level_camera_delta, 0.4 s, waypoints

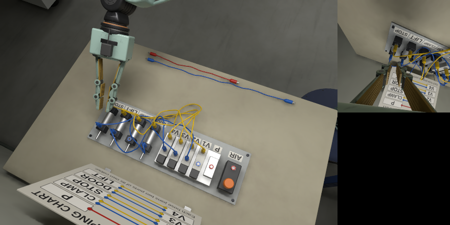R -278 700 323, -26 61 -75, 96 14 -22, 21. Camera 839, -7 92 37, 100 8 0

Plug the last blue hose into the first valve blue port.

R643421520516459504500
